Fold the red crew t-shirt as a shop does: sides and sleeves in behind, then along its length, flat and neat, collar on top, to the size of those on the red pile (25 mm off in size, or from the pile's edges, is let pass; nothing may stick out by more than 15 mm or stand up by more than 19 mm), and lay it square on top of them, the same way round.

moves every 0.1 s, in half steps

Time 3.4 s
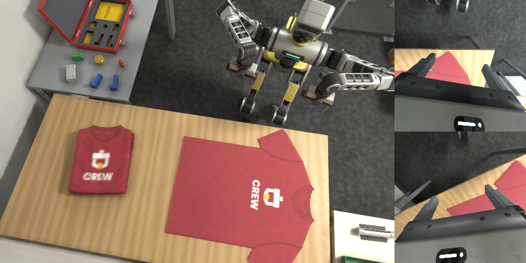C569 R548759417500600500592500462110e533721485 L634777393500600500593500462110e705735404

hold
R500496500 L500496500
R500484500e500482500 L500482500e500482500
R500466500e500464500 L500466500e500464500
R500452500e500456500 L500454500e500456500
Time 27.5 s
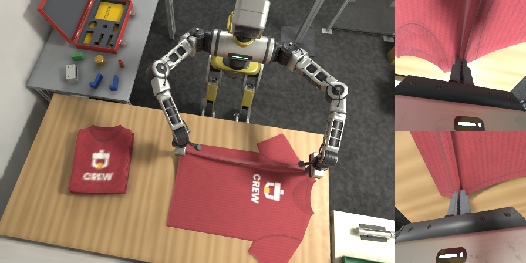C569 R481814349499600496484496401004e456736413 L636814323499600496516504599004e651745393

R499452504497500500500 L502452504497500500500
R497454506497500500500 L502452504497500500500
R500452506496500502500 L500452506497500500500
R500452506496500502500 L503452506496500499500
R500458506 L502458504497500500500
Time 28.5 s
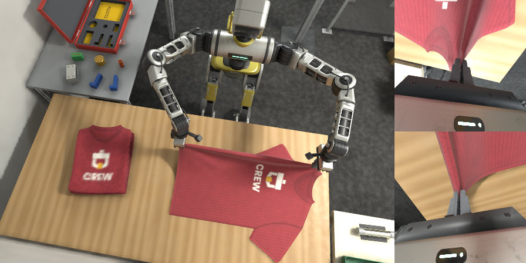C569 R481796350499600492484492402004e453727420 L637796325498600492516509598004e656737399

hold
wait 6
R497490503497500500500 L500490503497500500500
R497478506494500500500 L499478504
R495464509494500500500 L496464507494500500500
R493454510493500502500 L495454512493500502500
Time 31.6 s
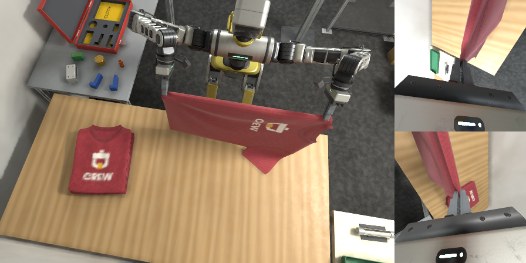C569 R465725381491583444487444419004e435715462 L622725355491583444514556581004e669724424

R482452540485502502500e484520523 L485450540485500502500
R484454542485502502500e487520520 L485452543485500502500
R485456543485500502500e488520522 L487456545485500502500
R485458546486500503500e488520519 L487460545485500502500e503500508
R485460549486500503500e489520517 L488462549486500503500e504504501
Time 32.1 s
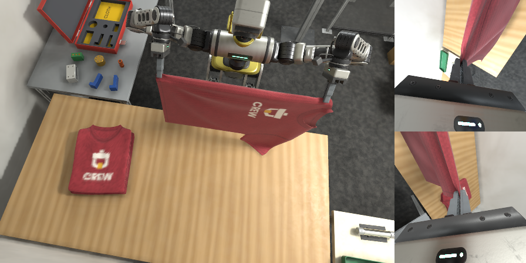C569 R461713393489573433488432428004e431720468 L619713367489573433512568572004e671723427

R487464550487500502500 L488464552487500502500e501500501
R488466554487500502500e491518519 L490464556487500502500
R490466559486500503500e491520516 L490464559486500501500
R489468560485502502500e492518517 L490468559486500501500e499496507
R490468561487502502500e494514516 L491470560487500502500
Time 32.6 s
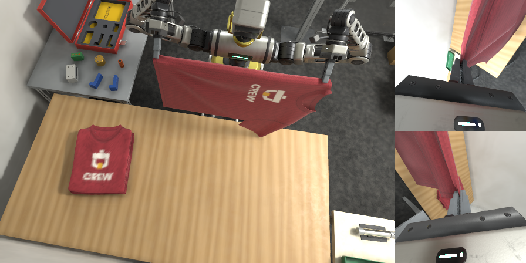C569 R459703409487564424489423437004e429726473 L616703383487564424511577563004e671722429

R491474557487500502500e495512514 L493476556487500502500
R494480548490500502500 L492478550489500501500
R495486538493500502500 L495486538493500502500e496494499
R496490526494500500500 L497490527496498502500e495496493
R499494513 L501496511497498500500
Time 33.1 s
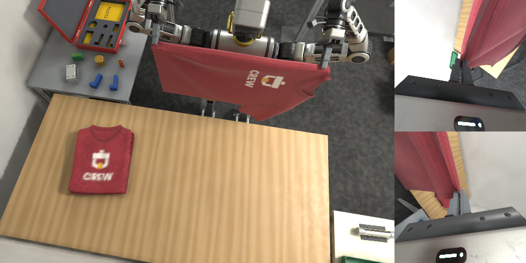C569 R457699420487557419490418443004e428728477 L615699393486558420509582557004e671721431

R499498504
hold
hold
hold
hold
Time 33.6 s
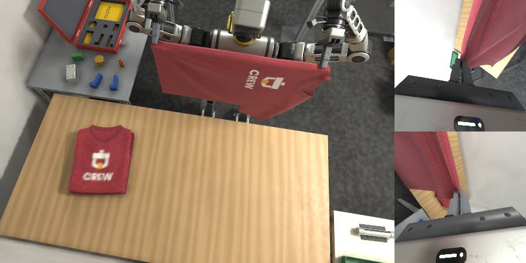C569 R457699420487558419490418443004e428728477 L615699393487558419509582557004e671720431

hold
hold
hold
hold
hold
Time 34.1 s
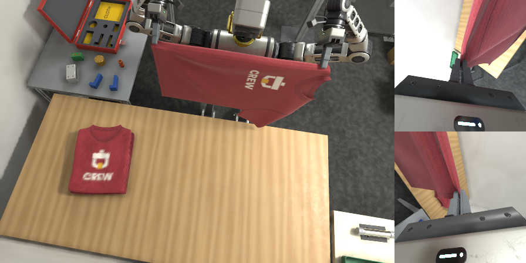C569 R457699420487558419490418443004e428728477 L615699393487558419509582557004e671721431

hold
hold
hold
hold
hold
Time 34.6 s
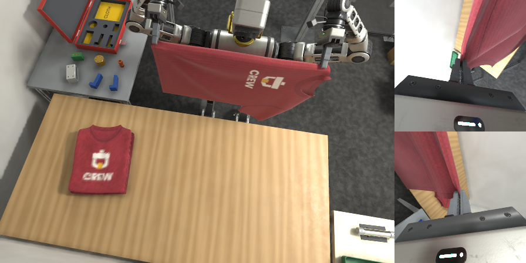C569 R457699420487558419490418443004e428728477 L615699393487558419509582557004e671721431

hold
hold
hold
hold
hold
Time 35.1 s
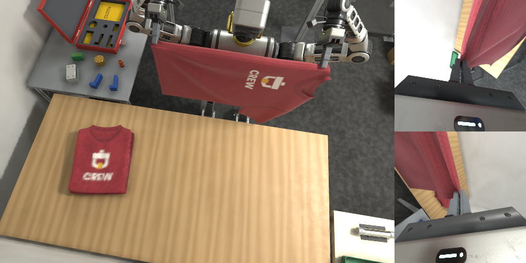C569 R457699420487558419490418443004e428728477 L615699393487558419509582557004e671721431

hold
hold
hold
hold
hold
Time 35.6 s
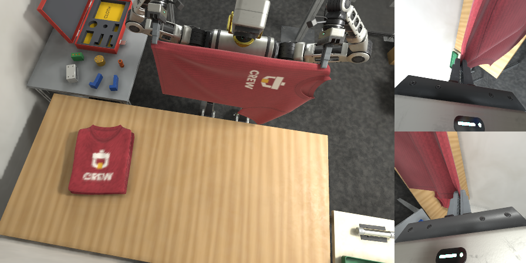C569 R457699420487558419490418443004e428728477 L615699393487558419509582557004e671721431

hold
hold
hold
hold
hold
hold
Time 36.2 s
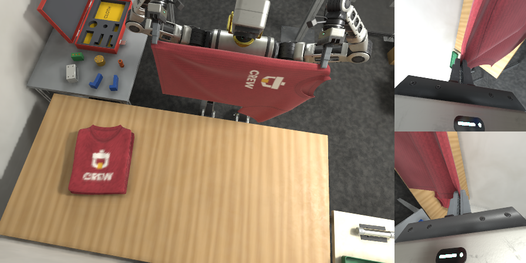C569 R457699420487558419490418443004e428728477 L615699393487558419509582557004e671721431

R500508500501500501500 L500508500501500499500
R500520500503500500500 L500518500503500500500
R499532499506500500500 L500532497506500500500
R498540496506500500500 L498542496507500498500
R500548492508500500500 L498550493510500498500
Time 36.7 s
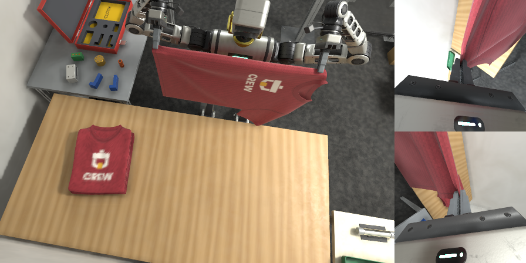C569 R457707419487561422490421440004e427732478 L615707393487561422510579561004e672724430

R498552487510500498500 L499552489510500498500
R497550486513500498500 L499550486511500499500
R496546483513500498500 L498544482513500498500
R496542475513500498500 L496542475514500497500
R494540468515500498500 L494540468514500497500
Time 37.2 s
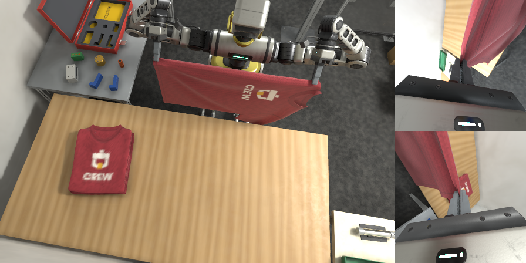C569 R456719414488570430489429431004e425737478 L614720387489570430512571569004e674729429

R494538462515500498500 L494538462514500499500
R494536459513500498500 L495536458514500499500
R492534455513502498500 L495534455513500498500
R492534452514500499500 L495532452513500498500e494498486
R492534449514500499500 L493534451514500497500e492494485
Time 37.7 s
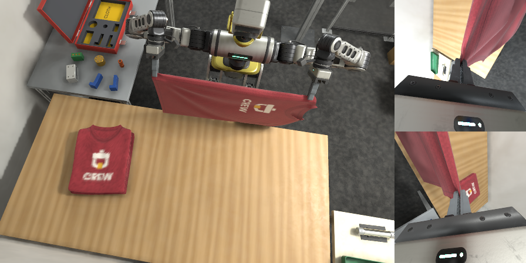C569 R454729402490579440487439422004e425736474 L612729375490579440513561578004e672730425

R492534449513500498500 L493534451514500497500
R493532451513500498500 L493534451513500498500
R494534454513500498500 L492534452513500498500
R494534456514500499500 L494534456513500498500
R492536458514500499500 L495534458513500498500
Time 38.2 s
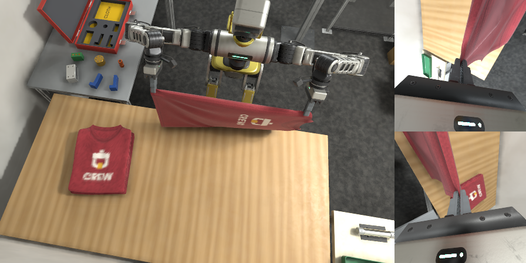C569 R452739389492587451486450414004e426734466 L609739363491587451514550585004e669729419

R494536459513500498500 L495536458513500498500
R494536459511500497500 L494536459513500498500
R492536461510502498500 L494536459510500498500
R492536461511500499500e509490473 L495536461510500498500
R495536461511500499500e510488471 L495536461513500498500
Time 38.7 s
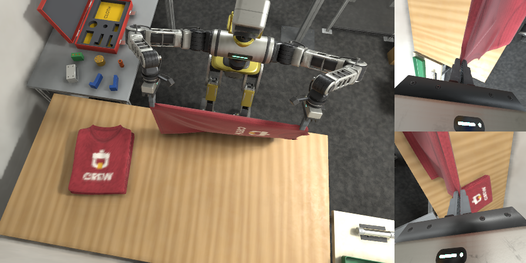C569 R450749378494592461485460409004e428732459 L608749352493592461515540590004e665729412

R495536461511500499500 L495538461513500498500
R492538461511500499500 L494538462510500498500
R492536461513500498500 L494536462510500498500e479494478
R492536461511500497500 L494536459513500498500
R492536461510500498500 L494536459513500498500
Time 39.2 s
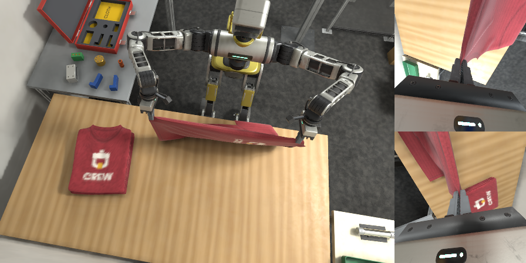C569 R448759367496596471484471406004e431731449 L606759341495596472516529595004e659728405

R494538462511500499500 L495538461510500498500
R495538461511500499500 L497536462510500498500
R495538461511500499500 L495536461511500497500
R494536462511500499500 L494536462511498497500
R494532465510500498500 L494534465510498498500
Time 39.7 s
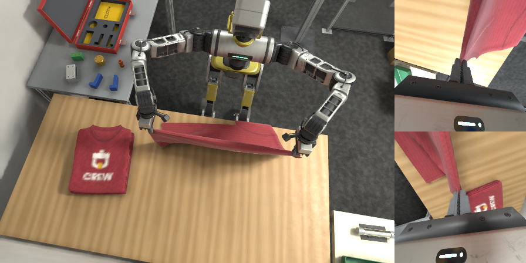C569 R447769357497598482484482403004e436732437 L604769330497598482516518597004e650730396

R494528471508500500500 L497528470508500500500
R496522478506500500500 L496522478506500500500
R498514485506502500500 L498514485504500498500
R498506493 L498506493
R499502499500500500500
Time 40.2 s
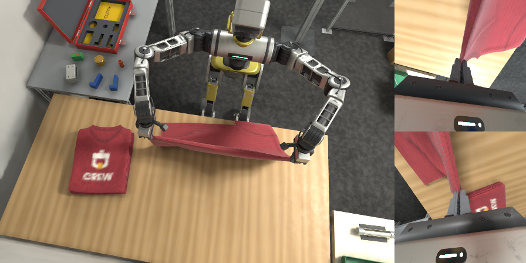C569 R446773352498599487483487402004e440733430 L603773326498599487516514598004e645732392

hold
hold
hold
hold
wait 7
R500500503 L501500501 B501500500
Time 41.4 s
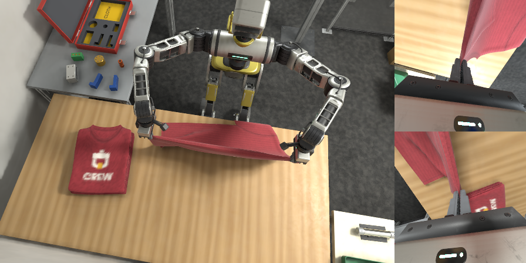C569 R446773352498599486484486402004e440733430 L603773326498599486516514598004e645732392

R500500506 L502500504 B502500500
R500500508 L502500507 B504500500
R501498511 L502500510 B505500500
R502498513 L502500513 B506500500
R502500515 L502500515 B507500500
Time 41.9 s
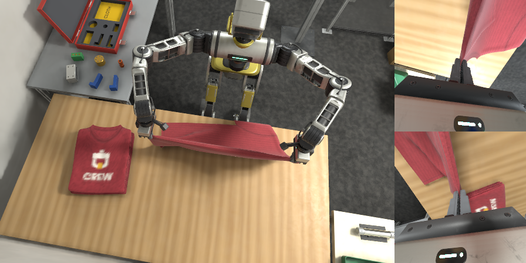C569 R446773352498599486484486402004e438733430 L603773326498599486516514598004e646732391

R501500517 L504500517 B509500501
R501500520 L502500518 B510500501
R502500521 L502500521 B511500500
R501500525e488494522 L503500524 B511500500
R503500527 L504498525 B512500501
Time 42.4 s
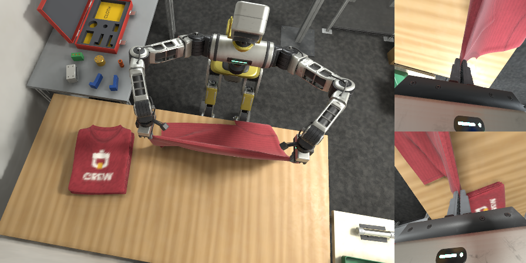C569 R446773352498599486484486402004e434733430 L603773326498599486516514598004e649732389

R504500528 L506500527 B514500501
R506500529 L506500529 B515500500
R503500530 L503500530 B515500500
R503498532 L504500531 B515500501
R504500534 L506500532 B516500501
